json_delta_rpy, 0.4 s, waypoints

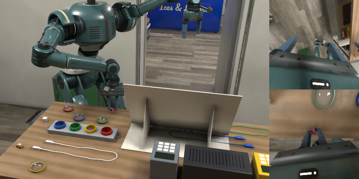R 428 -195 806, 0 0 -100, -67 -74 1, 24. L 500 290 1095, 0 0 -100, 0 -100 0, 110. Base. Camera 1387 -964 1492, -65 62 -43, 69 73 1

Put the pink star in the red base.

{"right": {"position": {"x": 44.0, "y": -55.4, "z": 40.0}, "rotation": {"roll": 0.1, "pitch": -0.1, "yaw": 0.0}, "grip": 0.21}, "left": {"position": {"x": -0.2, "y": 0.1, "z": 0.1}}, "base": {"forward": 0.6, "left": 0.2, "turn_left": 0.0}}
